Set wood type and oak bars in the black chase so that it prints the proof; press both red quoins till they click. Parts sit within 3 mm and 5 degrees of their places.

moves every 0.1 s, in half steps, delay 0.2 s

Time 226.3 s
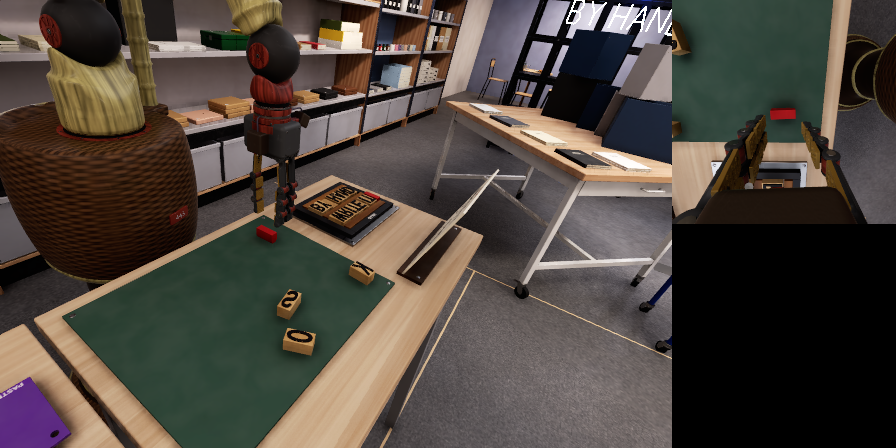C532 R474587394500600500415500552051e418434420

R497526499
R497516499
R497508499
hold
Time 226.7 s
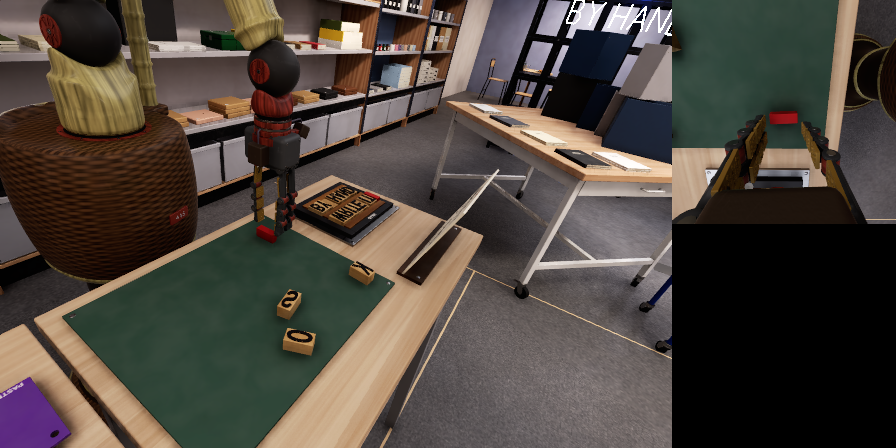C532 R474593394499600500415499552051e421436418

hold
R497498499500500500487
hold
hold
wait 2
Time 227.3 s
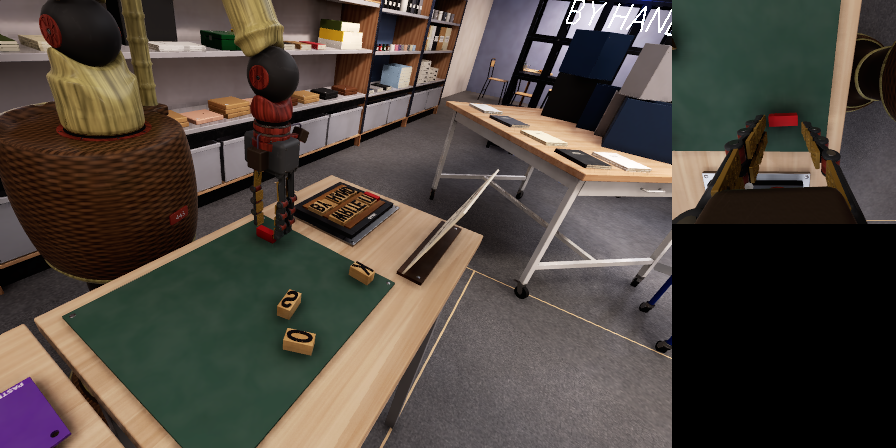C532 R474594394499600500415499552051e422437418

hold
hold
hold
R498496501500500500496
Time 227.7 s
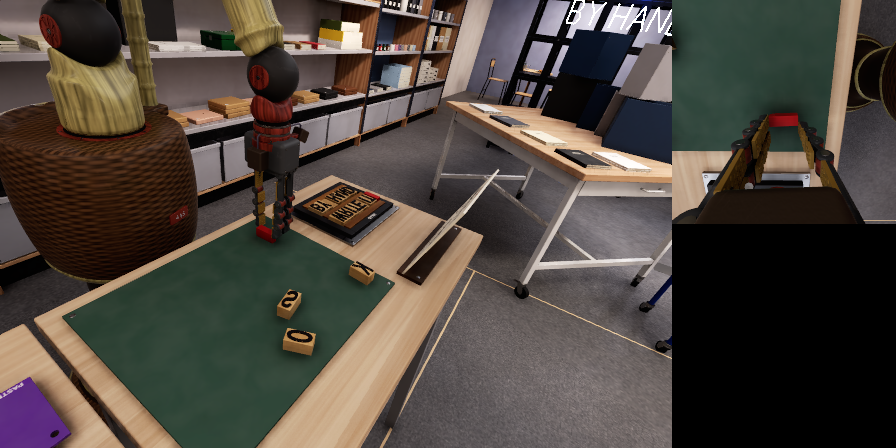C532 R474594394499600500415499552041e422437418

hold
hold
hold
hold
hold
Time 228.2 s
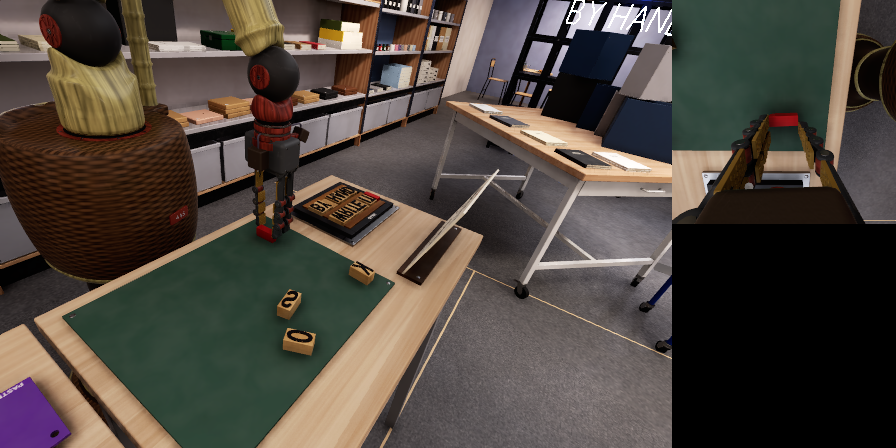C532 R474594394499600500415499552040e422437418

R497482499
R501464502
R516450521
R533450546502500503500
R554462570503502505500
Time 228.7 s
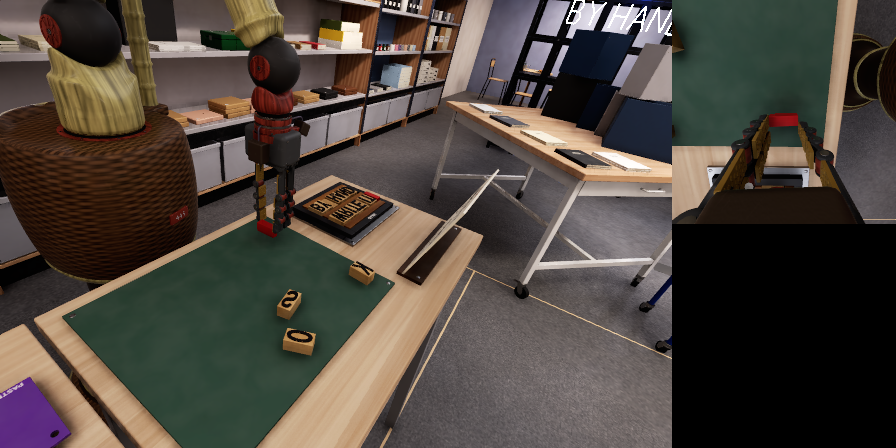C532 R475590394500600500415500552040e420435419

R566480586505502504500
R572488591505502504500
R573492593505504504500
R572494591
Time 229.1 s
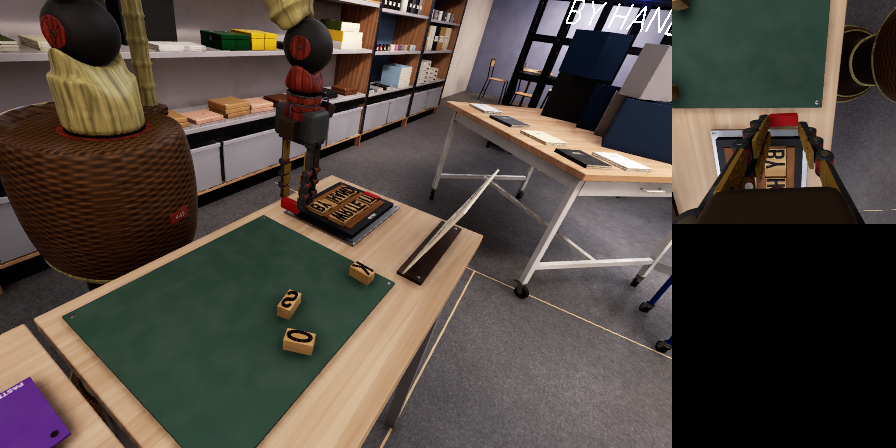C532 R487584409496600501415496553040e422434425

R571496592506502501500
R571498592507502503500
R572500591505504504500
R571506590504504502500
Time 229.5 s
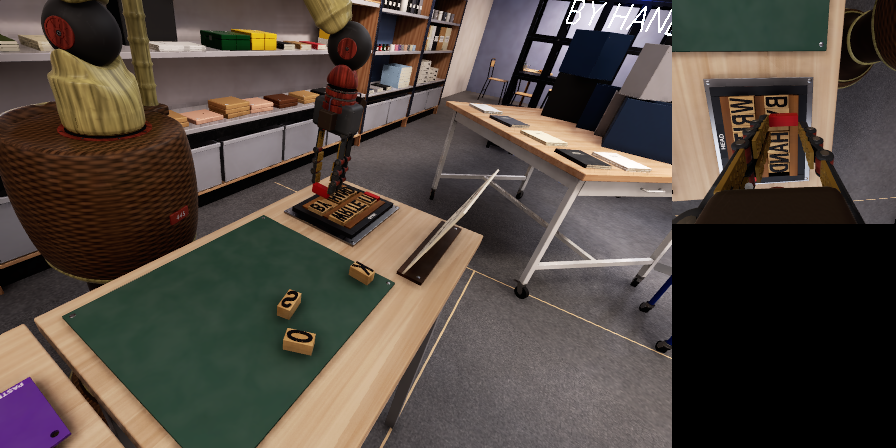C532 R502583429493600503417492555040e432438433

R567508587504502502500
R555512572506502501500
R540516550
R519510526
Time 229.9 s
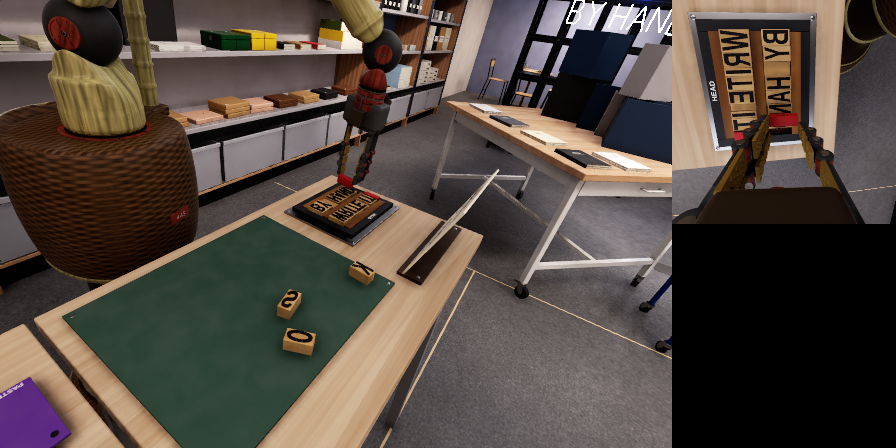C532 R518585448490599505418489556040e444445441

R504502507502500499500
hold
hold
hold
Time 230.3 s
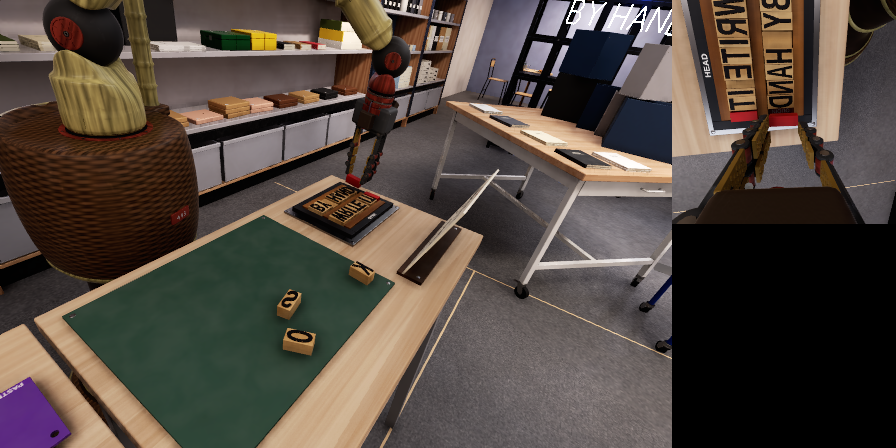C532 R522587453490599507418488556040e448449444

R499502498
R497506499
R496508498
R495508496500502500500
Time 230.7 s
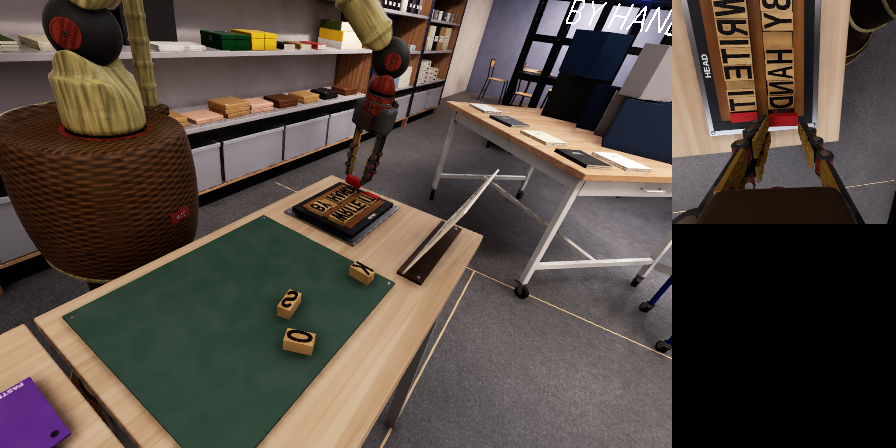C532 R522588453490599507418488556040e449450444

R494508494
R496506493500500500500
R501502494
R501502497498500497500
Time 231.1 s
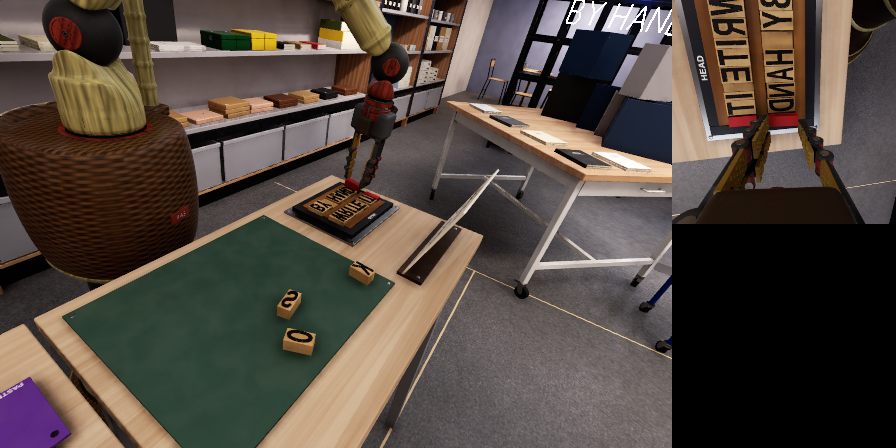C532 R521590452490599507419488557040e449451444

R497502499493500490500
R494502502491500487500
R493502504490500485500
R493504504493500490500
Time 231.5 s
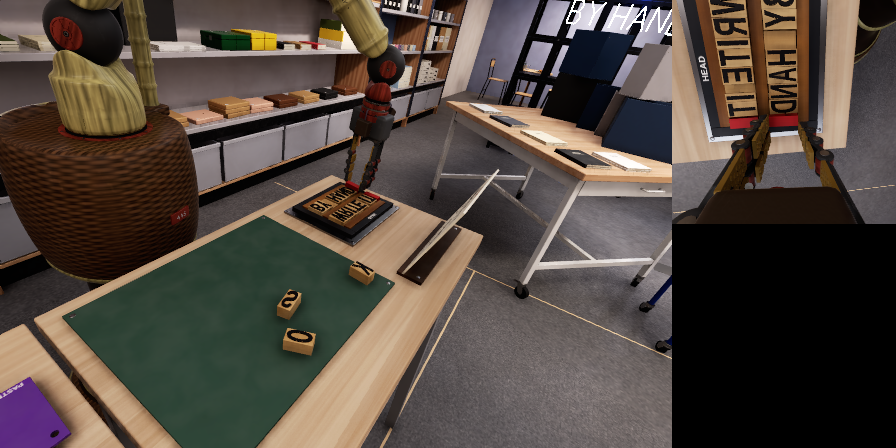C532 R521592452495600503418494557040e448450445

R497506502
R499504498
hold
R497498499500500500510
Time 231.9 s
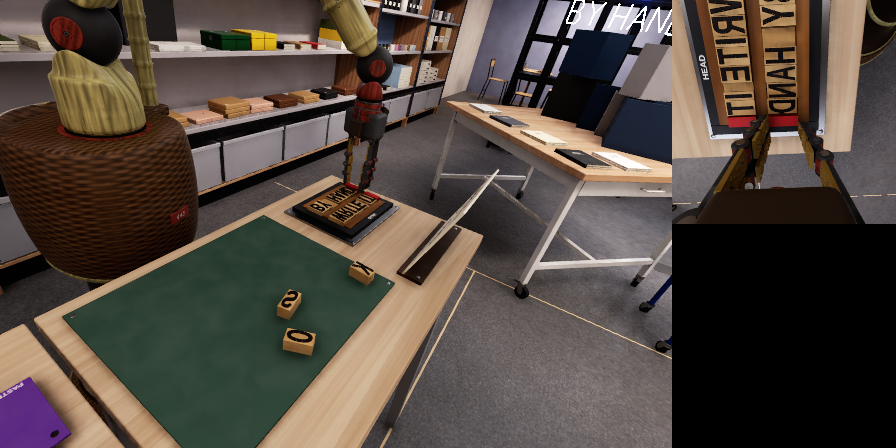C532 R521593453500600500418500557041e447450447

R497496499499500498506
hold
hold
hold
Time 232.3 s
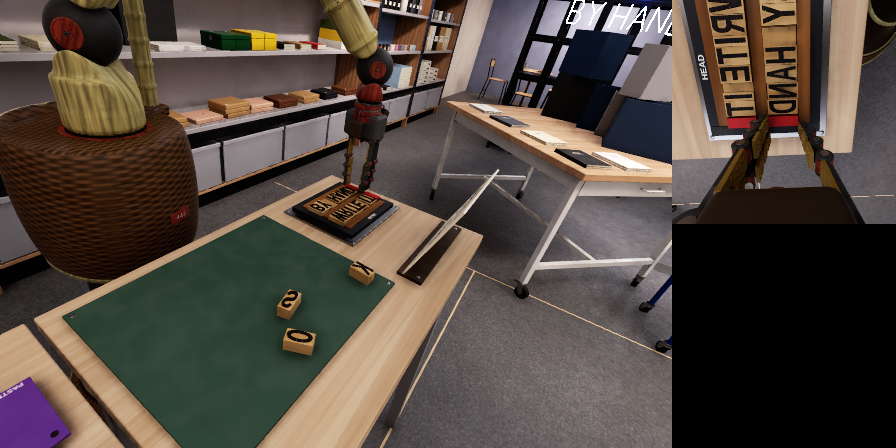C532 R521594453500600500418500557040e447450447

hold
hold
hold
R496484498500494500500
R496474498500484500460
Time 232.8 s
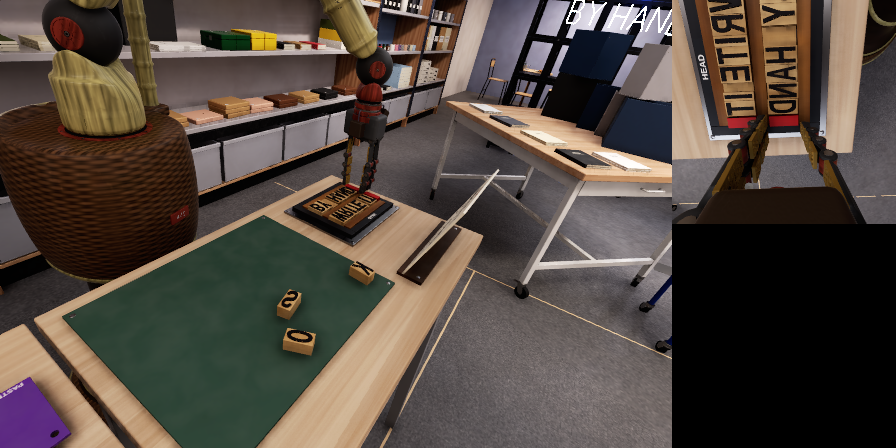C532 R521594453500600500418500557047e447449447

R496478498500462500460
R495492496500440500460
R494500494500428500500
R494500494501426502460
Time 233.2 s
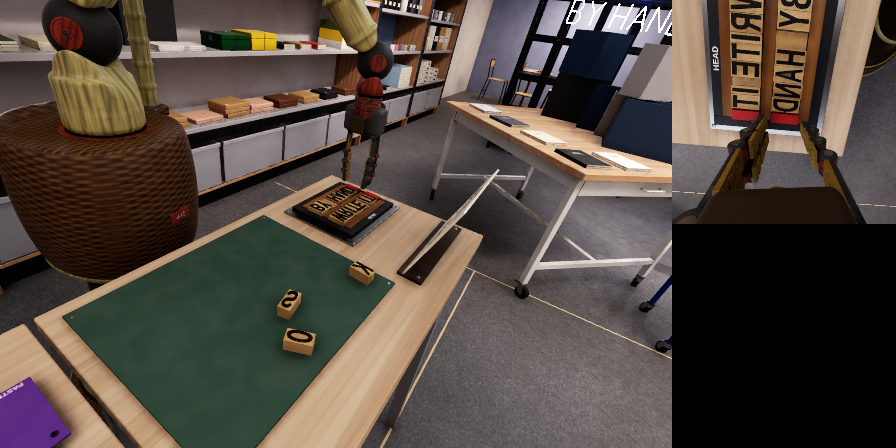C532 R521591452500600500408500540046e445448447

R494498494500424500462
R495496496500424500500
R495498496500426500500
R495498496500426500500
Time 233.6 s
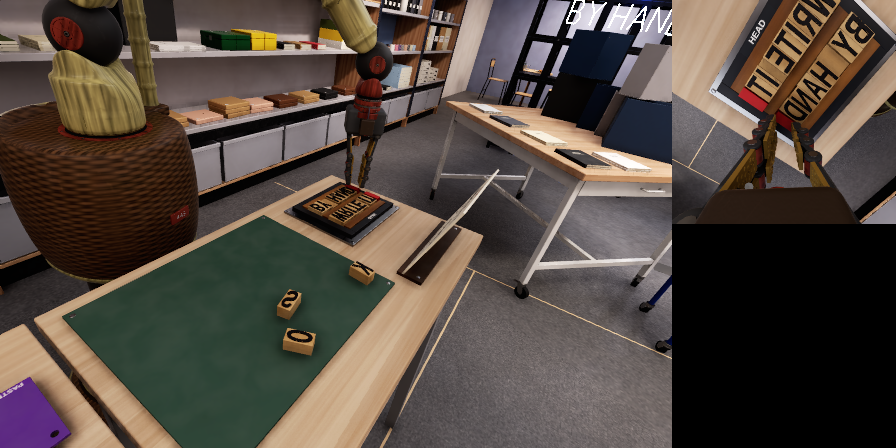C532 R520591451500600500402500480012e445448446

R494500494500424500500
R494498494500426500500
R495498496500440500500
R495498496500454500500
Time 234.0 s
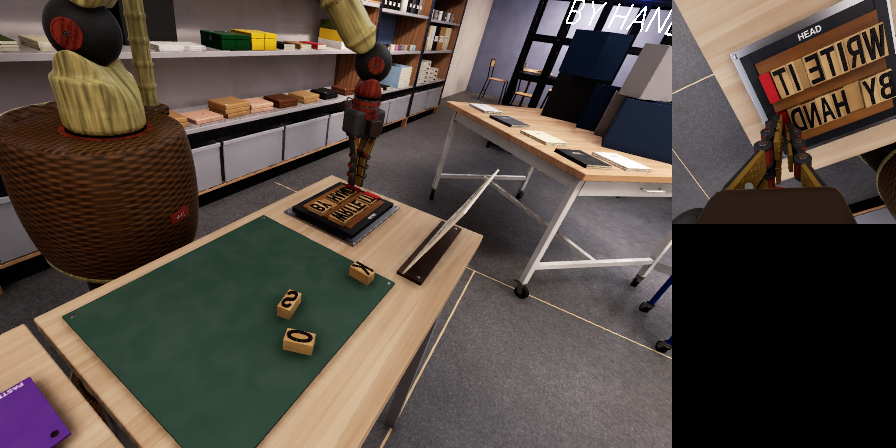C532 R519592451499600500423499437003e445448446

R496498498500474500500
hold
hold
hold
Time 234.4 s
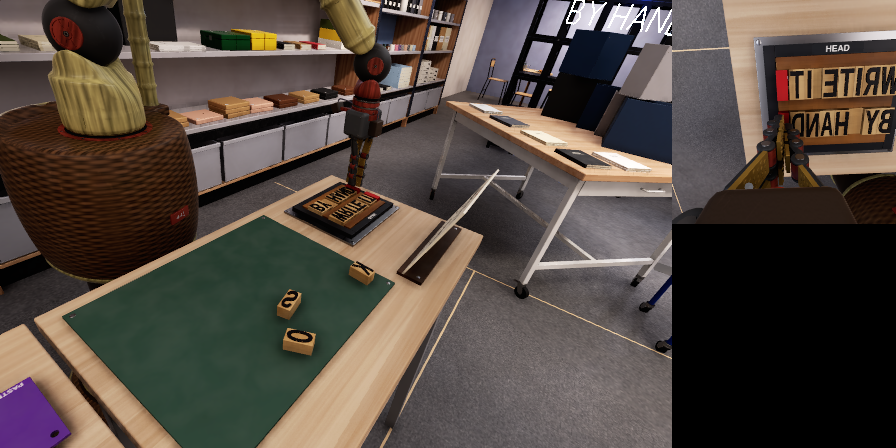C532 R519592450499600500443499418000e445448446

R499500498
R499506498
R496510498
R496510498
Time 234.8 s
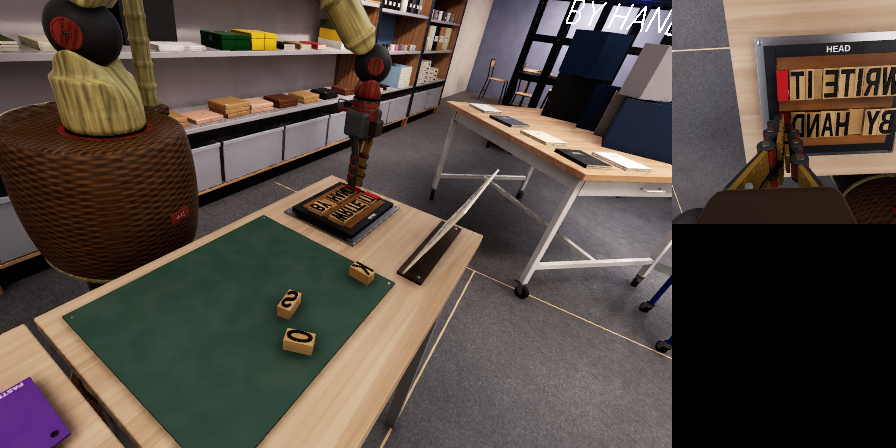C532 R519592450499600499443499418000e445448446

R497510499
R497516499
R497524499
R497528499
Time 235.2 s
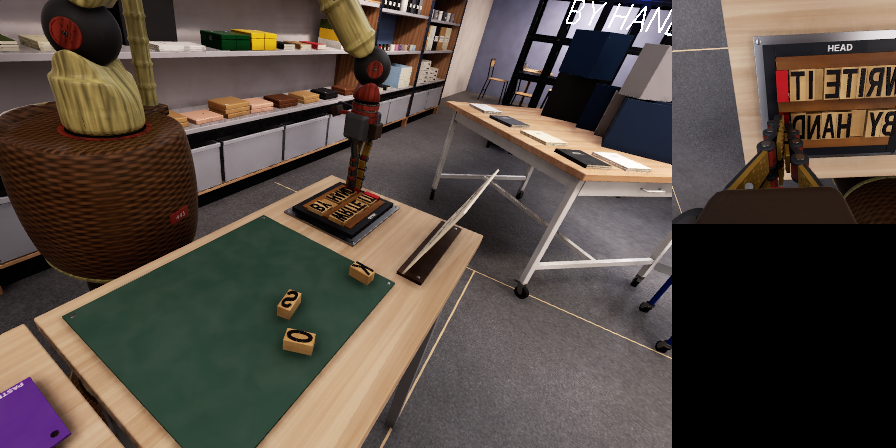C532 R519594450500600500443499418000e446449446

R497530499
hold
hold
R497516499
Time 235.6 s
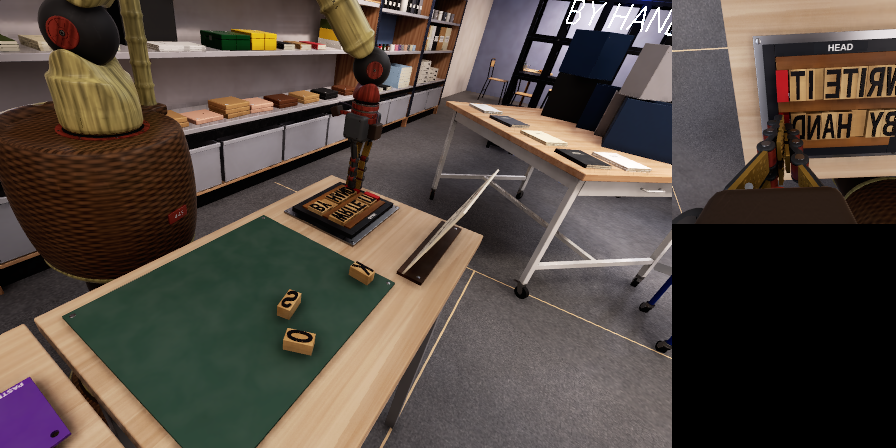C532 R519594450500600500443499418000e447450446

R497502499
R499488498
R503478493
R525478476
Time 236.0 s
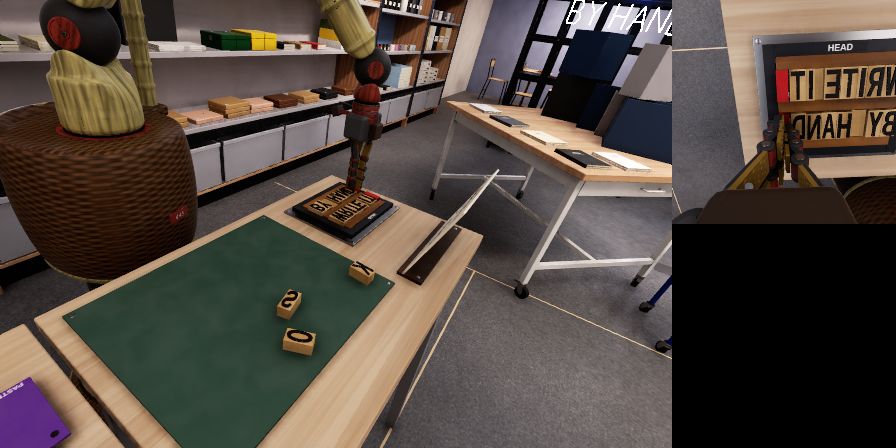C532 R520594450499600499443499418000e446449446

R547486459
R555496456
R546502467
R522500483499500498500
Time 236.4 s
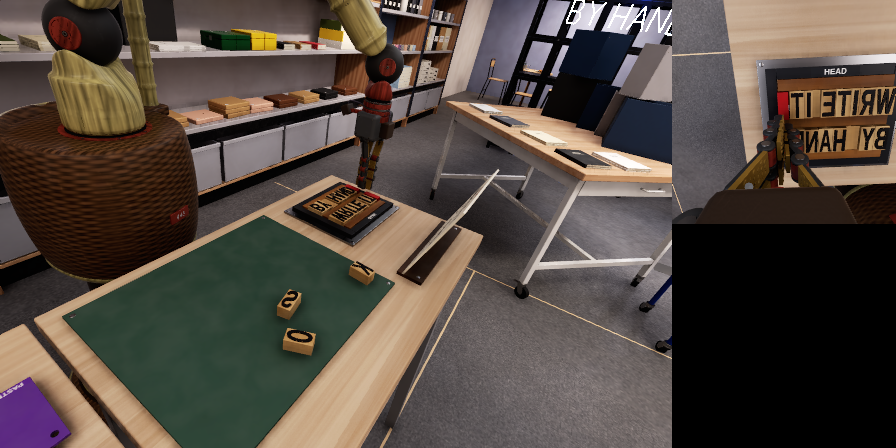C532 R527591445499600500443499418000e448450443

R504496495
hold
hold
R497502499
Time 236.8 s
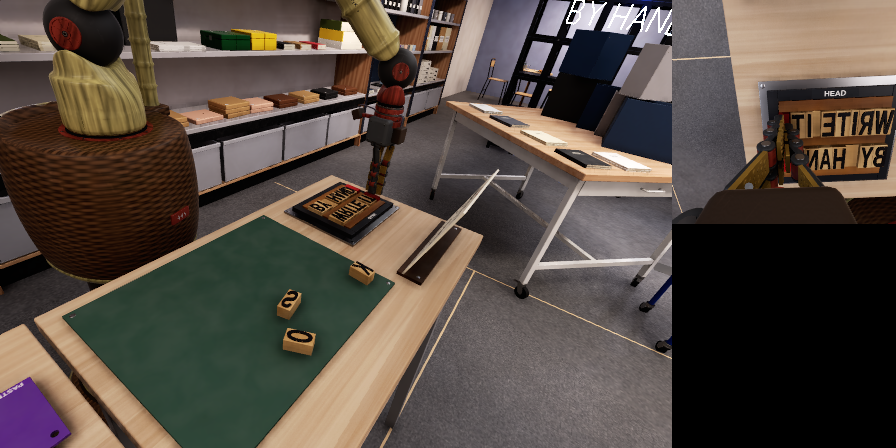C532 R532592442499600499443499418000e452453441

R499508498
R499510498
R497508499
R497510499
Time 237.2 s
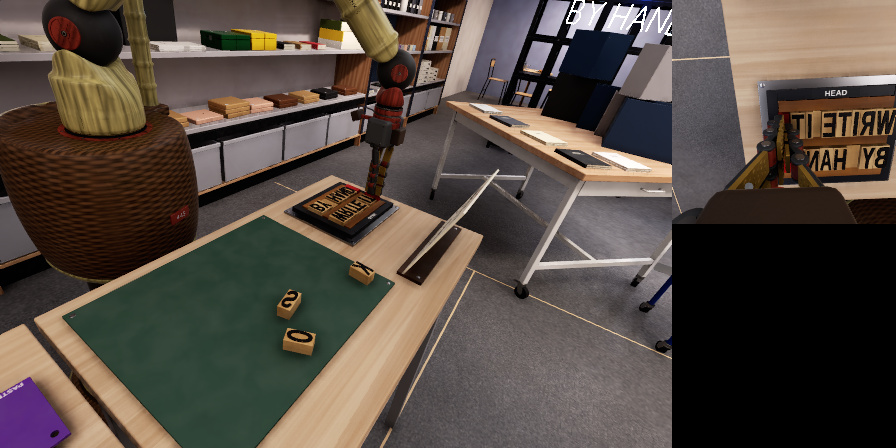C532 R531593442499600499443499418000e452454442

R497518499
R497524499
R497530499
R497530499
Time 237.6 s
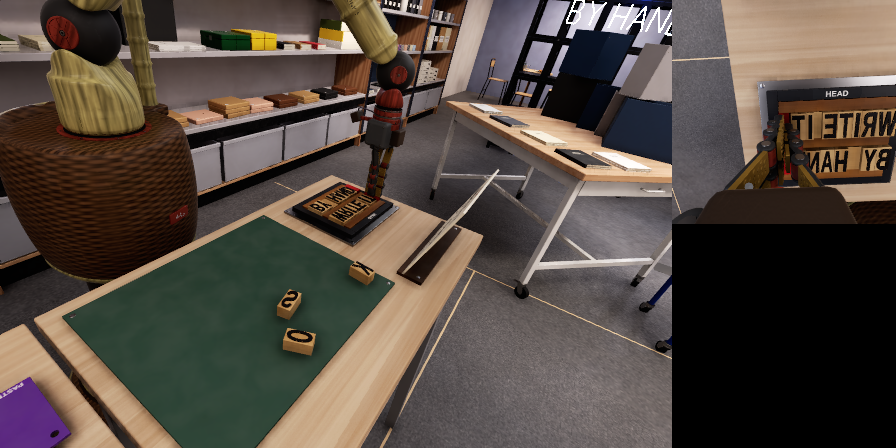C532 R531594442500600499443499418000e453455442

hold
hold
R497516499
R497500499
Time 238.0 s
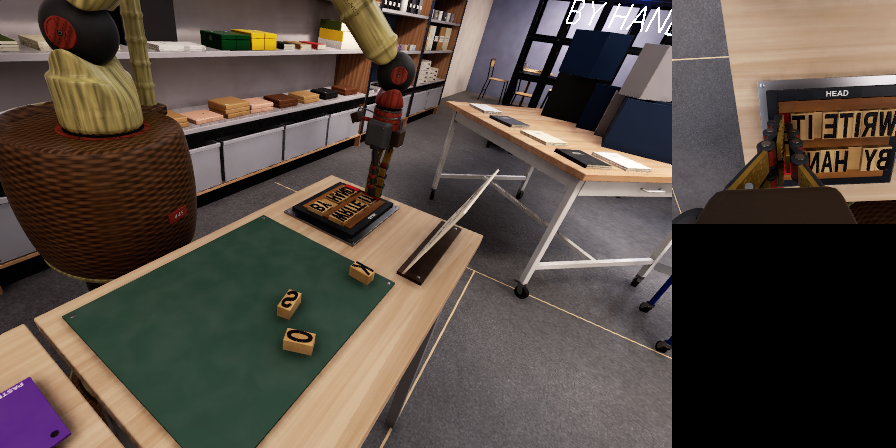C532 R531594442500600499443499418000e454456442

R496484498
R493462497502500499540
R475422488502500499540
R456396477503500501540
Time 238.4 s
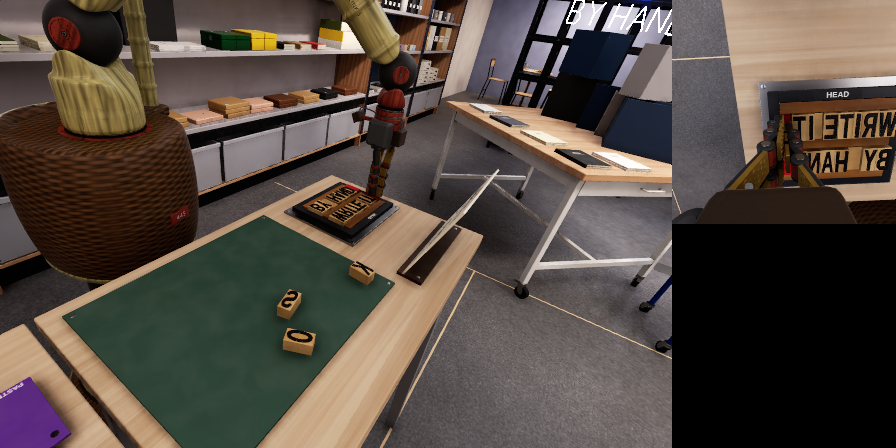C532 R532593442499600499443499418000e453455442

R434400462503500505540
R420424452506500508540
R426452453505500511540
R440472463504500509540
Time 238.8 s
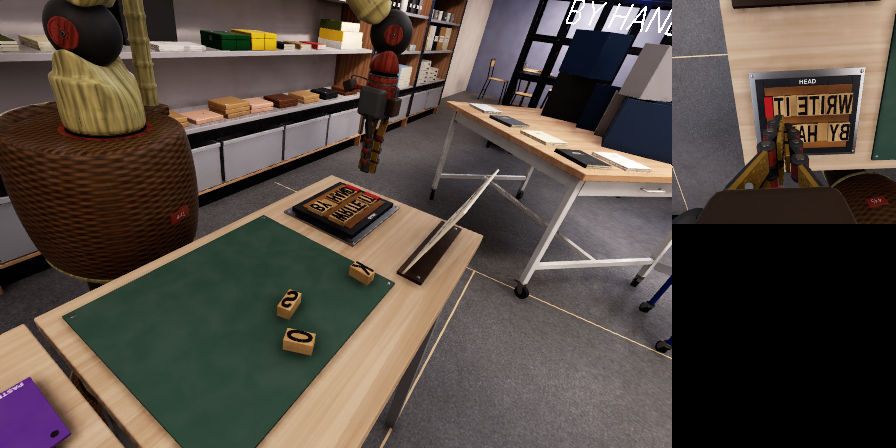C532 R522574436498600501443500418000e441442439

R464486478502500506540
R484494491499500503540
R496498498499500503540
R497498499500500500540
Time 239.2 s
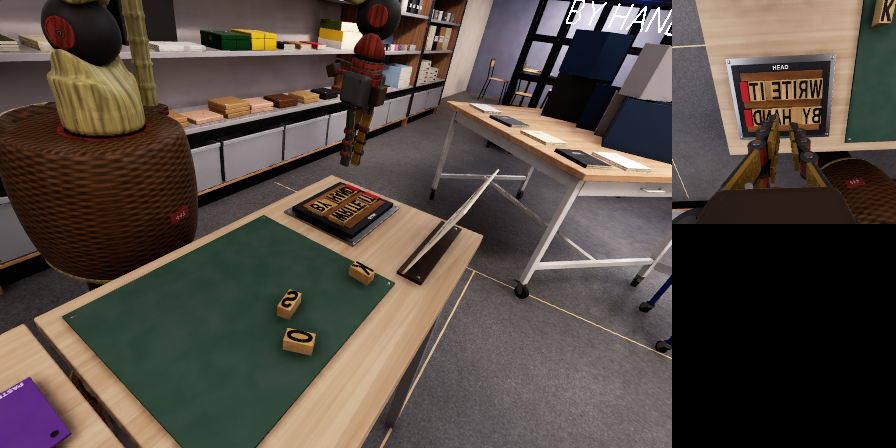C532 R512569430494600504443500418018e433436435

R497496499500500500540
R496496498500500500540
R496496498500500500540
R497496499500500500540
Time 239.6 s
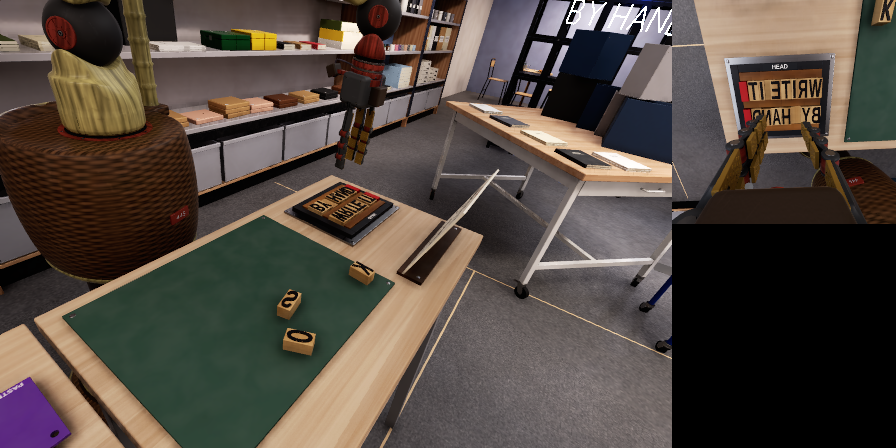C532 R512569430493600504443499418054e433436435

R497496499500500500540
R499496498500500500533
hold
hold
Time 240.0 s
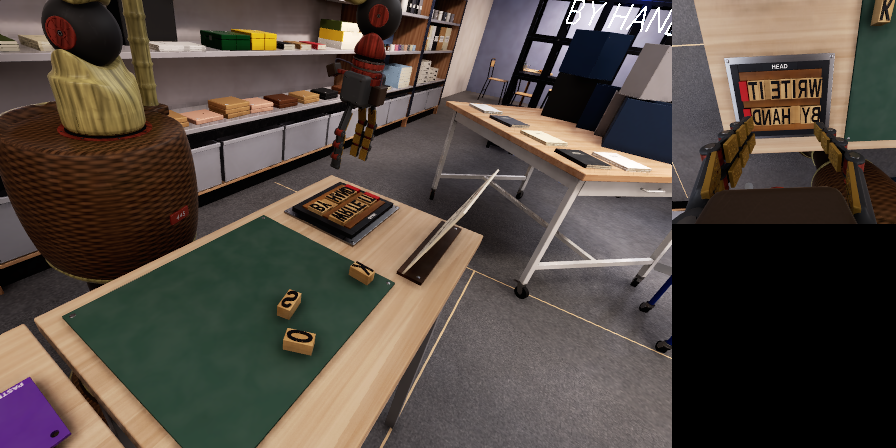C532 R512569430493600504443499418090e433436435

hold
hold
hold
R497498499
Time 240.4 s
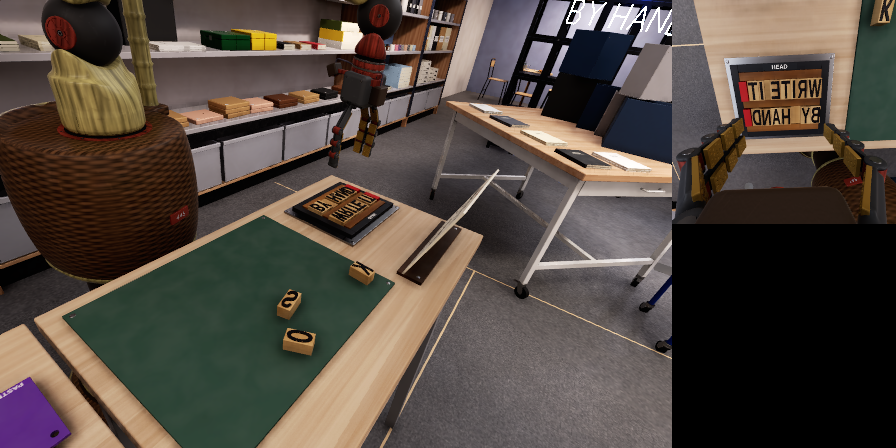C532 R512569430493600504443499418109e433436435

hold
hold
hold
hold
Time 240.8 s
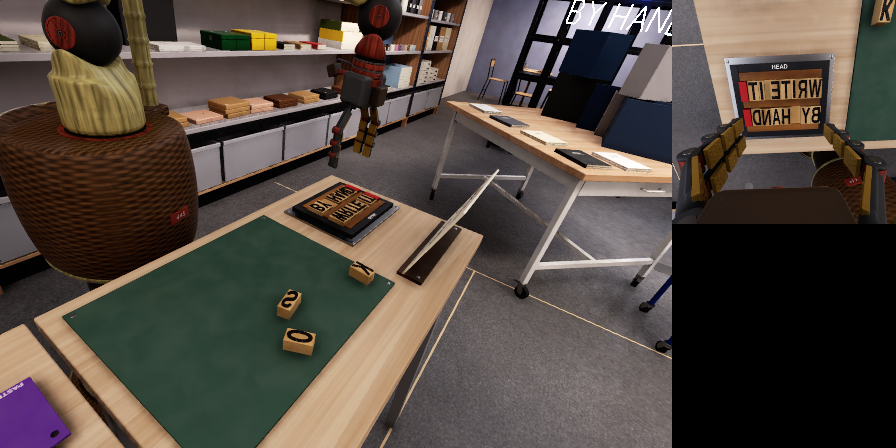C532 R512569430493600504443499418110e433436435

hold
hold
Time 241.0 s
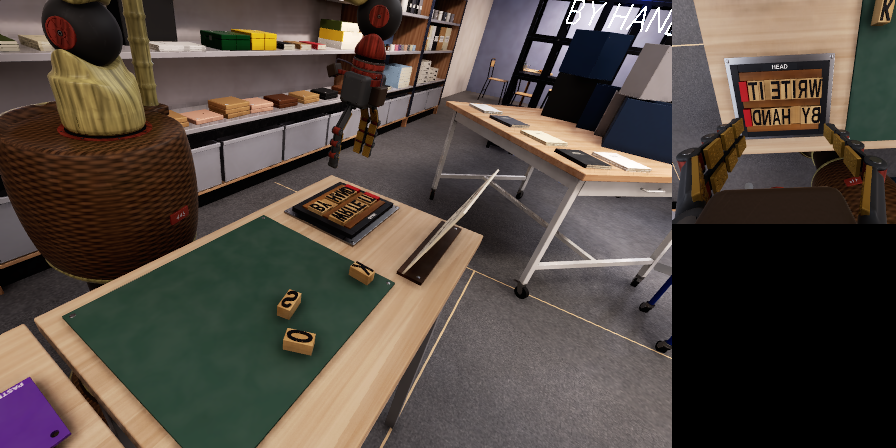C532 R512569430493600504443499418109e433436435

hold
hold
hold
hold
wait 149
done
